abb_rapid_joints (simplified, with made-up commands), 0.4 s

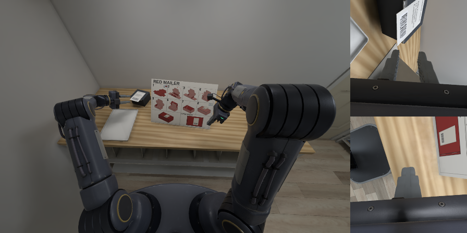R joints -42 32 -61 98 -150 -68 79, 453 -191 157, 0 34 -94, 97 -24 -9, 0. L joints 15 53 -27 58 76 69 -11, 693 332 127, 61 -66 -44, 44 -17 88, 30. Torso joints 458. Base. Head 0 49. Camera 52 0 669, 66 0 -75, 0 -100 0
T_ROB_R: MoveAbsJ [-42.5,31.7,-60.9,98.0,-150.4,-68.2,78.6], v10, fine, tool0;
T_ROB_R: g_MoveTo 0.0;
T_ROB_L: MoveAbsJ [14.9,53.1,-26.6,58.5,75.7,68.5,-10.6], v10, fine, tool0;
T_ROB_L: g_MoveTo 29.8;
Set_torso [457.6];
Set_base [0.0,0.0,0.0];
Set_head [-0.1,48.6];

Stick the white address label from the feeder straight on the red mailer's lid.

T_ROB_R: MoveAbsJ [-42.5,31.6,-60.9,98.1,-150.4,-68.2,78.5], v10, fine, tool0;
T_ROB_R: g_MoveTo 0.1;
T_ROB_L: MoveAbsJ [24.0,65.5,-18.7,46.1,82.1,74.9,-20.7], v150, fine, tool0;
Set_base [0.0,0.2,0.0];
